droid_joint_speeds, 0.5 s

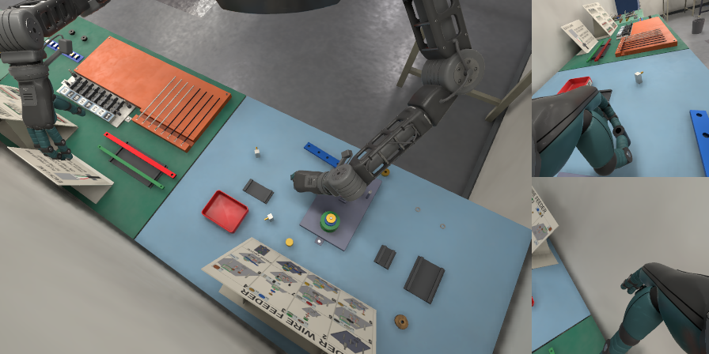R joints -30 59 47 129 66 -80 14, 405 -467 411, 0 0 -100, 100 0 0, 96, tips 15 -12 123, 21 106 124, 4 106 125, -13 107 122. L joints 36 35 -71 84 91 -61 -58, 365 82 62, -30 3 -95, 8 100 0, 5, tips 19 -32 106, 18 -59 109, 6 -44 67, -10 -40 59. Torso joints 526. Base. Camera 751 64 974, -40 -12 -91, -6 99 -10

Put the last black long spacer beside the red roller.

[0.00, 0.00, 0.00, 0.00, 0.00, 0.00, 0.00, 0.00, 0.000, 0.000, 0.000, 0.000, 0.000, 0.000, 0.000, 0.000, 0.000, 0.000, 0.000, 0.000, -0.08, 0.50, 0.25, 0.20, 0.26, -0.05, -0.08, 1.00, 0.000, 0.000, 0.000, 0.000, 0.000, 0.000, 0.000, 0.000, -0.005, 0.000, -0.001, -0.002, -0.001, 0.000, 0.000, 0.000]
